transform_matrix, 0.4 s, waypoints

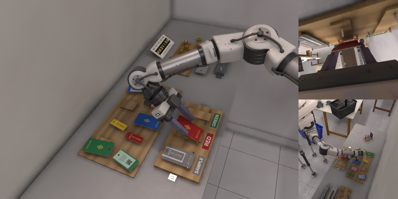R 687 46 58, -74 -12 -66, 15 -99 1, 54. Camera 463 538 689, 44 -58 -69, -82 -56 -5
matrix: 0.656 0.146 -0.741 0.687 0.089 -0.989 -0.116 0.046 -0.750 0.010 -0.662 0.058; gripper: 0.054

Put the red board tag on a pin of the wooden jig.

matrix: 0.622 0.143 -0.770 0.689 0.085 -0.990 -0.115 0.046 -0.778 0.007 -0.628 0.056; gripper: 0.052
